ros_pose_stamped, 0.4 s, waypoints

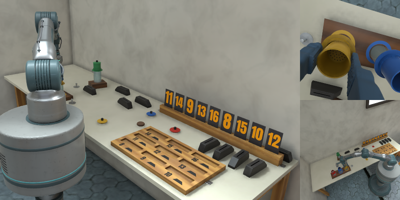R 303 681 135, 0 0 -100, -9 100 0, 52. Base. Camera -304 -1155 740, 55 75 -37, 81 -58 3
pose: {position: {x: 0.3029, y: 0.6811, z: 0.1350}, orientation: {x: -0.043, y: 0.999, z: 0.001, w: 0.002}}
gripper: {position: 0.0518}
base: {forward: 0.0000, left: 0.0000, turn_left: 0.000}

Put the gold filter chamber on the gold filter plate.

pose: {position: {x: 0.3029, y: 0.6801, z: 0.1353}, orientation: {x: -0.042, y: 0.999, z: 0.000, w: 0.002}}
gripper: {position: 0.0658}
base: {forward: 0.0000, left: -0.0003, turn_left: 0.000}
